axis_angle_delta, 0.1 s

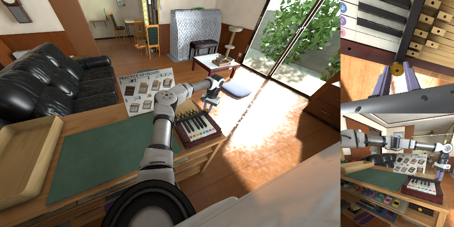R 684 -481 104, 0 0 -100, 87 49 0, 26. Base. Camera 245 -29 661, 65 -25 -72, -37 -93 0

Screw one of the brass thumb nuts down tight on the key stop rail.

position: 0.0 0.0 0.0; gripper: 4.1
base: 0.0 0.0 0.0
